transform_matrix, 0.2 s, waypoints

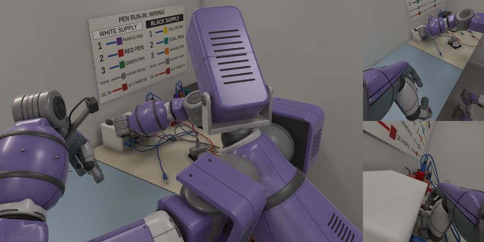R 721 -301 834, 31 -37 -87, -3 -92 38, 9, tips 14 30 105, 18 62 107, 7 46 62, -11 44 55. L 329 232 1052, -39 -19 -90, -82 52 25, 15, tips 17 -26 107, 17 -68 108, 6 -44 74, -10 -40 66. Base. Camera -209 622 1456, 57 -72 -40, -80 -60 -5
right matrix: 0.951 -0.033 0.307 0.721 0.089 -0.923 -0.375 -0.301 0.296 0.384 -0.875 0.834; gripper: 0.009; thumb: 0.014 0.030 0.105; index: 0.018 0.062 0.107; middle: 0.007 0.046 0.062; ring: -0.011 0.044 0.055
left matrix: -0.426 -0.816 -0.392 0.329 -0.831 0.524 -0.188 0.232 0.359 0.245 -0.901 1.052; gripper: 0.015; thumb: 0.017 -0.026 0.107; index: 0.017 -0.068 0.108; middle: 0.006 -0.044 0.074; ring: -0.010 -0.040 0.066
base: 0.000 0.000 0.000

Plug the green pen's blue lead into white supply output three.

right matrix: 0.945 0.026 0.325 0.704 0.145 -0.926 -0.349 -0.296 0.292 0.377 -0.879 0.854; gripper: 0.008; thumb: 0.016 0.031 0.106; index: 0.017 0.064 0.107; middle: 0.007 0.045 0.067; ring: -0.011 0.042 0.060
left thumb: 0.017 -0.025 0.107
